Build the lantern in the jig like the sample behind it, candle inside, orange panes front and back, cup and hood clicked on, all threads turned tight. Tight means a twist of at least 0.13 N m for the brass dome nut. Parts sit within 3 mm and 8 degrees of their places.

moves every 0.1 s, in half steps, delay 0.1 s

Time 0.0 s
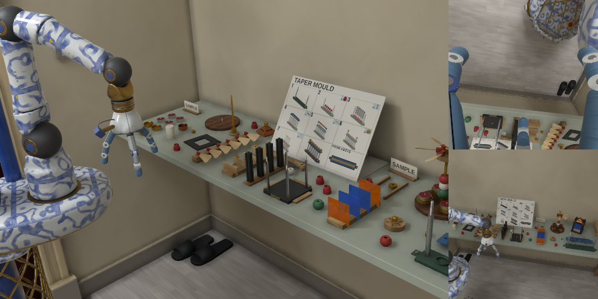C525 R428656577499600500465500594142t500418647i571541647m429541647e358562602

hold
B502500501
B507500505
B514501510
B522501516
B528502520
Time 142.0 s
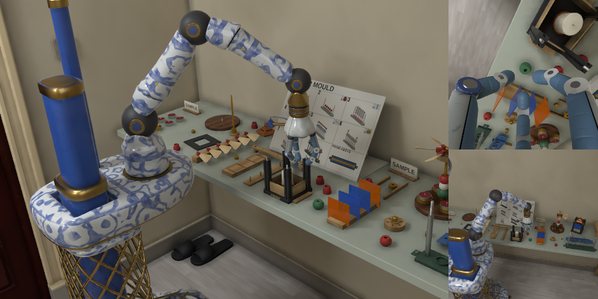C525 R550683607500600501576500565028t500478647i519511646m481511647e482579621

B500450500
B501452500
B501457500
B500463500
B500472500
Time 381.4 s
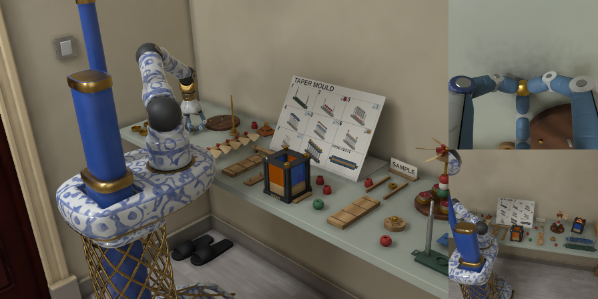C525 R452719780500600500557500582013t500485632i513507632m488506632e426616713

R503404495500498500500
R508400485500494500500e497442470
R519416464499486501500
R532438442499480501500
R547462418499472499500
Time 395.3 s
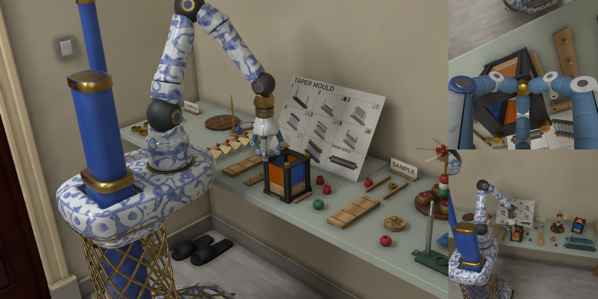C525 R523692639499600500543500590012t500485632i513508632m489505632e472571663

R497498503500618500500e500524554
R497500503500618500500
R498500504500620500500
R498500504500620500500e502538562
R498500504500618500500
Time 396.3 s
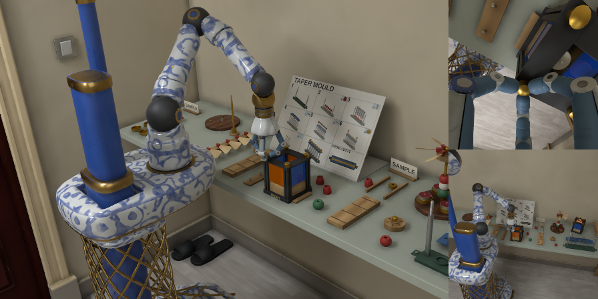C525 R522692639499600500549500413013t500486632i513509632m489507632e474590692

R501502504500620500500
R501500504500618500500e509552537
R501500504500618500500
R500502503500618500500e508552530
R500502500500620500500
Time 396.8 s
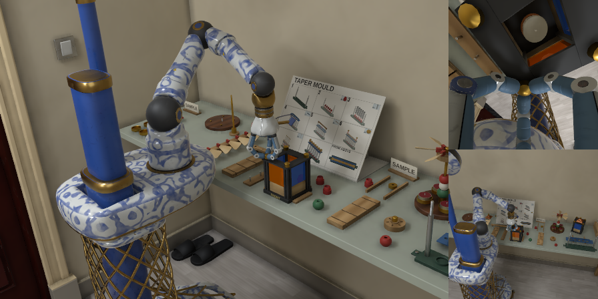C525 R522692640499600500446500416012t500486632i513509632m489507632e476604702

R501500501500620500500
R501500501500620500500e508548525
R500500500500620500500
R500500500499620501500
R500500500499620501500e508542515
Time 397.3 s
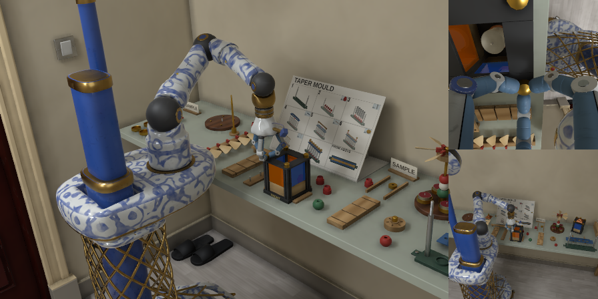C525 R523692640499600500400499510012t500486632i514508632m490506632e479615707

R499500499497620500500
R497500500499612499500i488493491m510495492e506540510
R497500500500570500500
R497500500500526500500
hold
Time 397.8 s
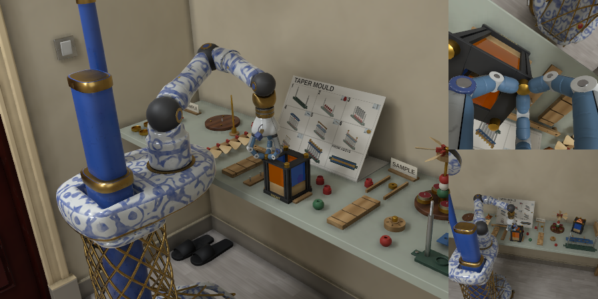C525 R523692640499600500434499575012t500485632i513508632m490506632e480623709

R497500500500500500500
Rt500507495i491495494m508496495
Rt500502498i497498498m503499498
Rt500499500i501500500m499500500
Rt500499500i501501500m499501500
R497500500t500499500i501501500m498501500
Rt500498500i502501500m498501500
Rt500497500i503502500m497502500
Ri501501500m498501500
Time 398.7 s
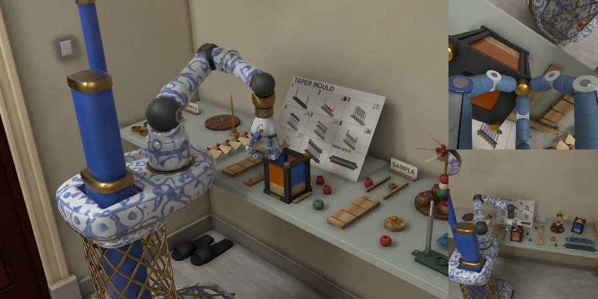C525 R522692640499600500434499576019t500481632i516509632m486507632e480623709

hold
Rm498502500
R500500500500492500500i501500500m498502500
R500500500500452500500
R500500500501408501500e496472493
R500498500501386501500m499501500
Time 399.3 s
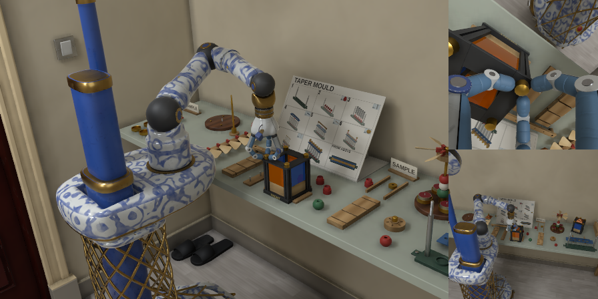C525 R522692640499600500418499558023t500480632i517510632m484509632e480619708

R500498500500382500500e491460487
R500500500501380499500e491462487
R500500500500380500500
R501498499500382500500e493458483
R500498500500382500500
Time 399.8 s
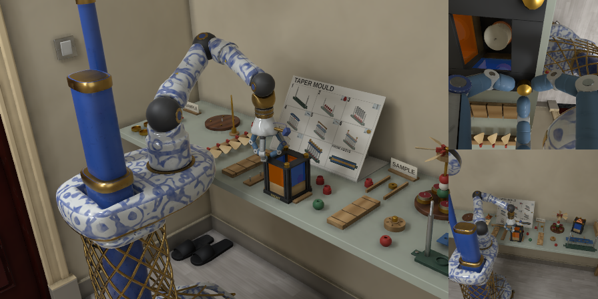C525 R522692640499600500411499455024t500480632i517510632m483510632e477609704

R499500499500382500500e492454475
R500500500501380501500
R501498499501380501500e493454471
R501498499500380500500
R500500500500382500500e491454465
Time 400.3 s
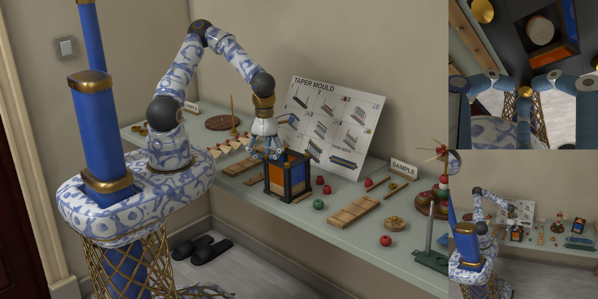C525 R523692640499600500500500400024t500480632i517510632m483510632e475596697

R500498500500382500500
R500498500501382501500e494452457
R500500500501380501500
R501500499500382500500e496454450
R501498499501382499500
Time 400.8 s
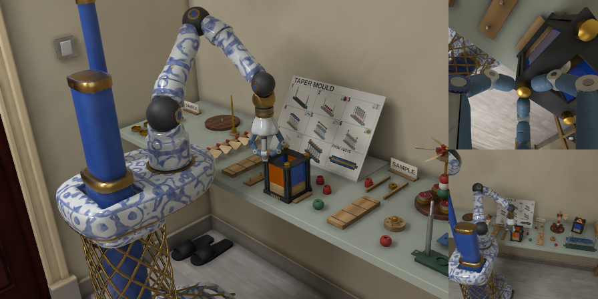C525 R522692640499600500588501453024t500480632i517510632m483510632e473583685

R500498500500380500500e493460444
R500500500500382500500
R500500500500382500500e497468446
R500498500501382501500
R500500500500380500500
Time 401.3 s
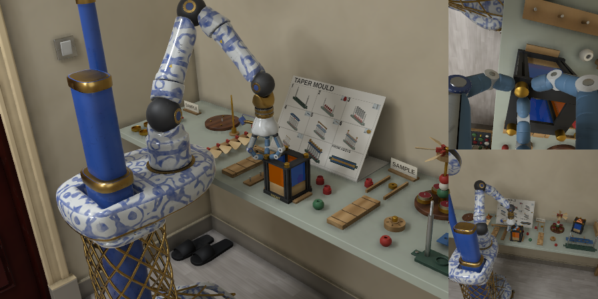C525 R522692640499600500582500557024t500480632i517510632m483510632e472573669

R500500500500380500500e499480450
R500500500500382500500
R500500500500382500500
R500498500500382500500e499490463
R500498500500382500500
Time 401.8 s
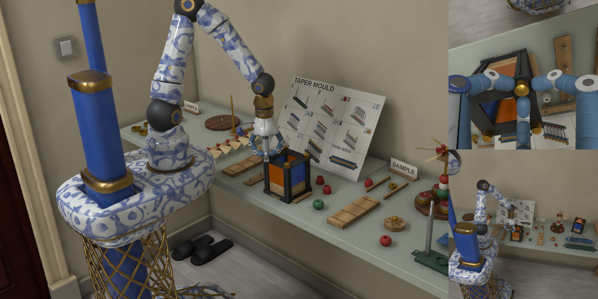C525 R522692640499600501486499599024t500480632i517510632m483510632e472569657

R501500501500382500500
R500500500500388500500t500503500i498499500m502499500
R500500500500430500500t500505500i496498500m504498500
R500500500500474500500t500505500
Rt500504500i496498500m504497500
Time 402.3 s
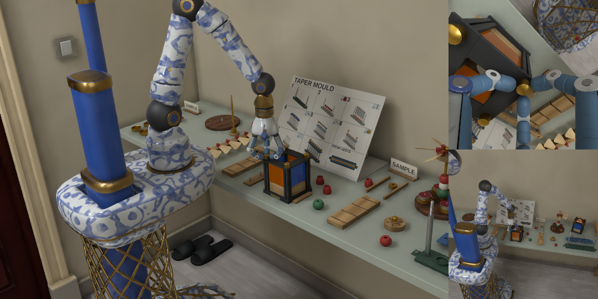C525 R522692640499600500416499555019t500483632i515509632m485509632e472567651

Rt500499500i501500500m504497500
Ri501500500
Rm504498501
Rt500504498i495497497m503498497
Rt500506497i491495495m506497495
Rt500505498i493496496m504498496
R499498499500508500500t500504498i493496496m505497496
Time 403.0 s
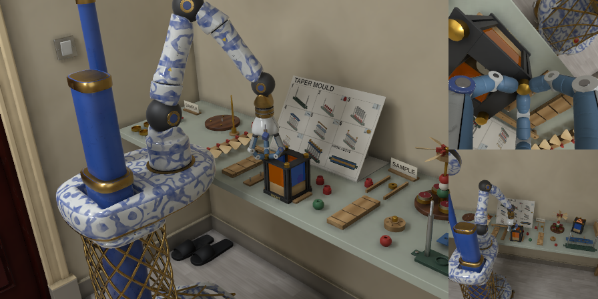C525 R522692640499600500416499554013t500485632i514508632m489506632e472567651

R500498500500548500500t500505497i492495495m506496495e499502517
R500500500500592500500t500506497m507496495
R500500500500614500500t500506496i491495494m508496494
R499498499500618500500t500507495i490494493m509495493e498510534
R497498500500620500500t500508495i489494492m510494493
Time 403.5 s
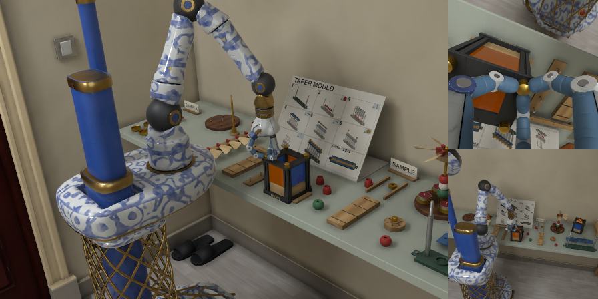C525 R523692640499600500468499595013t500485632i513508632m489506632e472569657

R499498501500618500500i489493492m511494492
R499500501500620500500e499516547
R497500503500620500500
R497498503500620500500e500524557
R497498503500618500500
